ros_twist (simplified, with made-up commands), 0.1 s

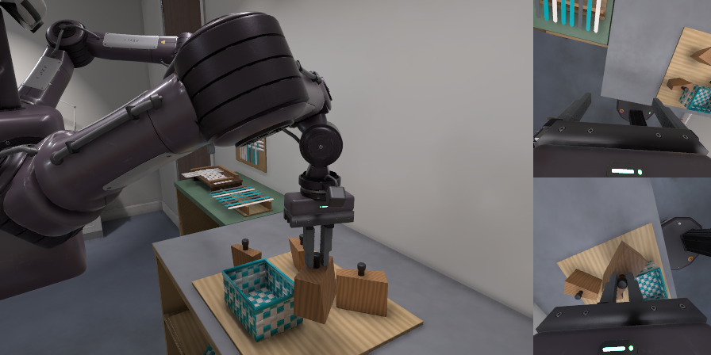R 461 -308 188, -2 0 -100, -91 41 2, 17. L 524 231 304, 0 0 -100, 0 -100 0, 110. Base. Camera 41 -721 508, 58 77 -28, 79 -61 -2

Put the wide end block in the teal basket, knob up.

right_twist: {linear: {x: -0.015, y: 0.049, z: 0.030}, angular: {x: 0.08, y: 0.04, z: 1.58}}
right_gripper: {position: 0.000}
left_twist: {linear: {x: 0.000, y: 0.000, z: 0.000}, angular: {x: 0.00, y: 0.00, z: 0.00}}
left_gripper: {position: 0.110}
cmd_vel: {linear: {x: 0.000, y: 0.000}, angular: {z: 0.00}}
